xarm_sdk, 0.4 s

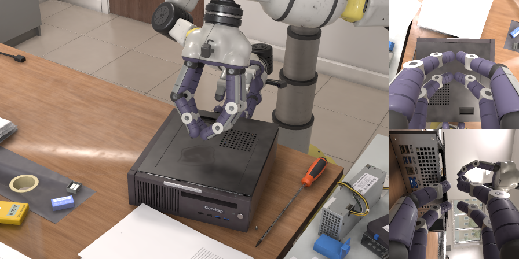R 780 191 122, 94 32 8, -7 -3 100, 14, tips 30 -20 235, 29 20 234, -29 20 234, -29 -19 234. L 997 266 186, 39 13 -91, 32 -95 0, 1, tips 30 16 233, 29 -11 233, -29 -14 232, -29 12 233. Camera 1924 924 930, -67 -50 -55, -61 79 2
right.set_servo_cartesian([779.6, 191.0, 122.1, 85.4, -0.1, 108.8])
right.set_gripper_position(59)
right.move_thumb(29.9, -19.9, 234.6)
right.move_index(29.5, 19.8, 234.2)
right.move_middle(-29.5, 19.7, 234.1)
right.move_ring(-29.5, -19.5, 234.3)
left.set_servo_cartesian([996.7, 265.9, 185.8, 179.9, -24.2, 18.6])
left.set_gripper_position(3)
left.move_thumb(29.6, 15.8, 232.6)
left.move_index(29.5, -10.6, 233.1)
left.move_middle(-29.5, -13.8, 232.4)
left.move_ring(-29.5, 12.1, 232.6)

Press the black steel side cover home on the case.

right.set_servo_cartesian([779.6, 191.0, 122.8, 85.3, -0.2, 108.8])
right.set_gripper_position(48)
right.move_thumb(28.9, -16.9, 233.6)
right.move_index(29.5, 20.1, 234.4)
right.move_middle(-29.5, 20.0, 234.3)
right.move_ring(-29.5, -19.5, 234.2)
left.set_servo_cartesian([996.6, 265.9, 185.9, 180.0, -24.2, 18.6])
left.set_gripper_position(0)
left.move_thumb(29.6, -11.2, 219.2)
left.move_index(29.5, 27.1, 211.4)
left.move_middle(-29.5, 24.3, 211.8)
left.move_ring(-29.5, -26.1, 211.4)
